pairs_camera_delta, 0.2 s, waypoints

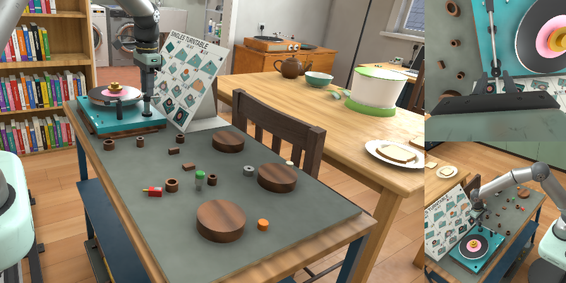R -206 -162 992, -7 89 44, -53 -41 74, 34. Base. Camera 1249, 8 -89 -44

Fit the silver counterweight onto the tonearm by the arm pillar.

position x=+24 y=-17 z=-27 rotation rx=+1.1 ry=+8.2 rz=-0.6 | base forward=+0 left=+0 turn_left=+0.0
